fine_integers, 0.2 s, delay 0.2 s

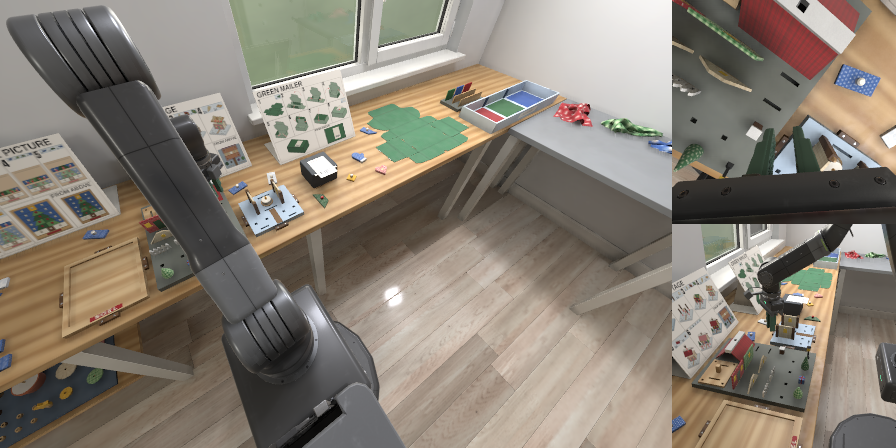R 604 -15 121, 0 0 -100, 65 -76 0, 20. Base. Camera -106 -40 706, 51 -33 -80, -54 -84 0
60393,-1501,12104,-29469,-10834,-29,1993,0,0,0

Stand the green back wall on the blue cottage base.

62296,2970,12178,-27456,-15252,45,1993,1,3,-1
